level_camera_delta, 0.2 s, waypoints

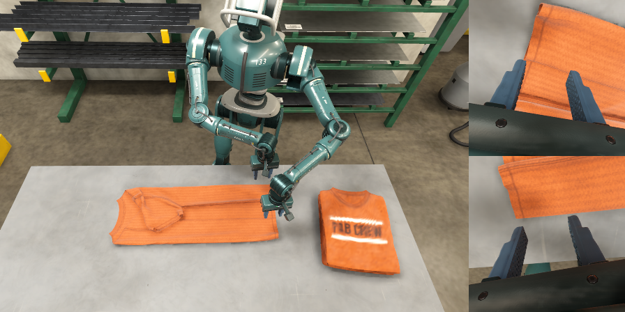R 149 1062 732, 0 100 -2, -99 0 -16, 48. L 181 1064 553, -1 100 0, -99 -1 -16, 48. Base. Camera 1974, 2 79 62, 100 -3 0

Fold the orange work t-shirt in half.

R500500500500500500500 L500500500 B497529479
